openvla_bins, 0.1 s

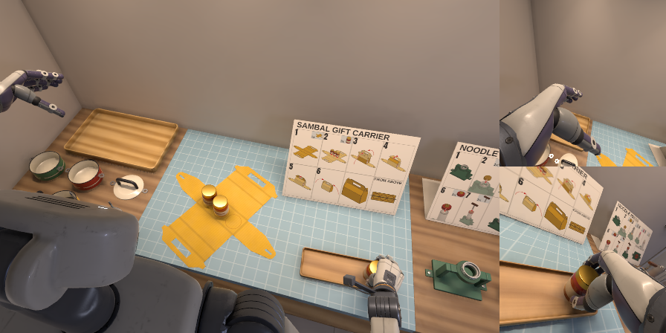R 391 329 989, 6 32 95, 56 -79 23, 52, tips 15 12 125, 21 79 126, 4 79 126, -12 75 121, -28 77 109. L -480 -181 791, 69 12 71, 30 85 -43, 96, tips 15 12 123, 21 -106 124, 4 -106 125, -13 -107 122, -28 -104 102. Base. Camera 1836, 0 -60 -80

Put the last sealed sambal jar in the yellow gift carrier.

128 128 128 128 128 128 95 128 130 128 128 126 128 128 127 128 128 128 128 128 128 128 128 128 128 128 128 128 255 128 128 128 128 128 128 128 128 128 128 128 128 128 128 128 128 128 128
